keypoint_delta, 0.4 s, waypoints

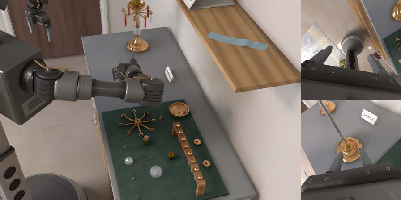R -74 1192 1448, 22 70 68, 95 0 -31, 49. L -502 948 1488, 0 100 0, 82 0 -57, 110. Base. Camera 1312, 1 68 74, 100 -1 0

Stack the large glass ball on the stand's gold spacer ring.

R531503336500499499500499499 L500500499500500501500500501 B500500500
